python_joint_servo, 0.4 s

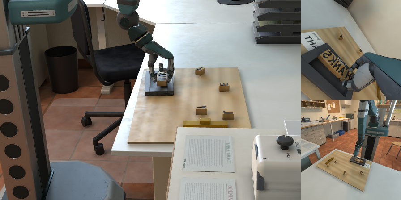R joints 15 53 132 -42 -17, 452 -102 50, -4 -17 -99, 100 -4 -4, 18, tips 15 24 124, 16 69 126, 6 45 67. Torso joints 692. Base. Camera 452 -1701 732, -2 90 -43, 100 1 -4
arm.servo_j([0.267, 0.932, 2.308, -0.729, -0.290])
arm.gripper.move(0.018)
arm.move_thumb(0.015, 0.024, 0.124)
arm.move_index(0.016, 0.069, 0.126)
arm.move_middle(0.006, 0.045, 0.067)
torso.move(0.692)
base.move(0.000, 0.000, 0.000)

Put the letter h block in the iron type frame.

arm.servo_j([0.253, 0.957, 2.292, -0.738, -0.283])
arm.gripper.move(0.002)
arm.move_thumb(0.015, 0.031, 0.123)
arm.move_index(0.016, 0.064, 0.125)
